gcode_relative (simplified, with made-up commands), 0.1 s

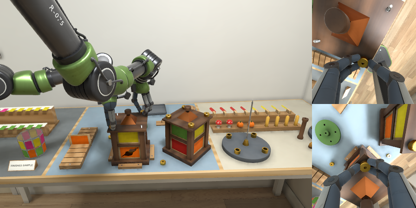R 585 -17 191, 0 -6 -100, -2 -100 6, 15, tips 0 -16 145, 12 16 146, -12 16 146. L 420 -7 191, 3 5 -100, -52 -85 -5, 16, tips 0 17 145, 12 -17 146, -12 -16 146. Base. Camera -35 -636 624, 69 59 -42, 64 -77 -4

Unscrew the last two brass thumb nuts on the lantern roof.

T1 G91 G1 X-0.4 Y-0.7 Z-0.2 A-0.1 B0.3 C11.7 S0.4
T2 G91 G1 X0.1 Y-0.3 Z-0.3 A-0.1 B0.0 C11.9 S0.2
